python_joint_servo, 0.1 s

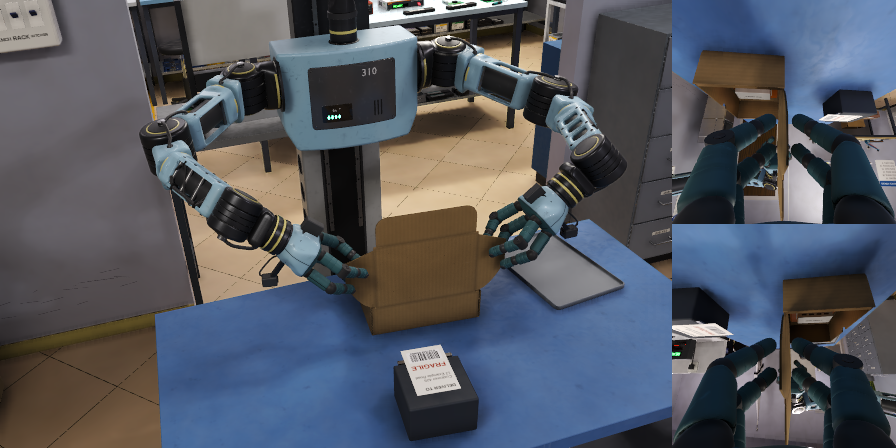R joints 83 43 -85 68 134 -65 -161, 600 -132 867, 10 78 -61, -99 13 0, 15, tips 19 -15 131, 19 16 131, -19 16 131, -19 -16 131. L joints 79 35 -75 57 127 -74 -164, 611 120 867, 3 -79 -62, 100 4 0, 16, tips 19 16 131, 19 -16 131, -19 -17 131, -19 16 131. Torso joints 550. Base. Camera 1437 -310 1461, -85 16 -50, 22 97 -7
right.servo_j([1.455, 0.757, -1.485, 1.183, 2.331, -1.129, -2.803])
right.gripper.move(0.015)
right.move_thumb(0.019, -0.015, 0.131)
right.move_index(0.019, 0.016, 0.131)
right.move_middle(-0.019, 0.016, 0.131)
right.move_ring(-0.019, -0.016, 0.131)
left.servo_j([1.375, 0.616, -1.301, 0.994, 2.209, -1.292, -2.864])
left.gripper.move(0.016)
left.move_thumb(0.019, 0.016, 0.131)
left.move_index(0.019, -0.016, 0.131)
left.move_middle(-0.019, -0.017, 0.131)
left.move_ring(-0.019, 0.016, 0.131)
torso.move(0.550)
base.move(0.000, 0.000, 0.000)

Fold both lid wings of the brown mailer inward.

right.servo_j([1.449, 0.755, -1.477, 1.181, 2.329, -1.142, -2.810])
right.gripper.move(0.007)
right.move_thumb(0.019, -0.010, 0.131)
right.move_index(0.019, 0.011, 0.131)
right.move_middle(-0.019, 0.012, 0.131)
right.move_ring(-0.019, -0.011, 0.131)
left.servo_j([1.375, 0.613, -1.299, 0.988, 2.210, -1.305, -2.873])
left.gripper.move(0.006)
left.move_thumb(0.019, 0.010, 0.131)
left.move_index(0.019, -0.011, 0.131)
left.move_middle(-0.019, -0.012, 0.131)
left.move_ring(-0.019, 0.011, 0.131)
